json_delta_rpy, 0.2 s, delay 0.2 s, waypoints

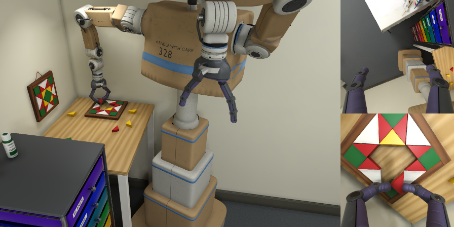R -19 -594 45, 0 -1 -100, 92 -39 0, 21, tips 0 -20 130, 0 18 130. L 409 257 480, 0 0 -100, 0 -100 0, 126, tips 0 75 146, 0 -74 147. Base. Camera 983 475 840, -74 -42 -53, -51 86 3

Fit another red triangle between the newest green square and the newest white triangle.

{"right": {"position": {"x": 0.0, "y": -0.8, "z": -2.5}, "rotation": {"roll": 0.1, "pitch": 0.0, "yaw": 0.1}, "grip": 0.05, "thumb": {"thumb_x": 0.0, "thumb_y": 5.9, "thumb_z": -3.0}, "index": {"index_x": 0.0, "index_y": -9.0, "index_z": -4.1}}, "left": {"position": {"x": 0.1, "y": 0.8, "z": -0.1}, "rotation": {"roll": -0.1, "pitch": 0.0, "yaw": 0.0}}, "base": {"forward": 0.1, "left": -0.1, "turn_left": -0.1}}
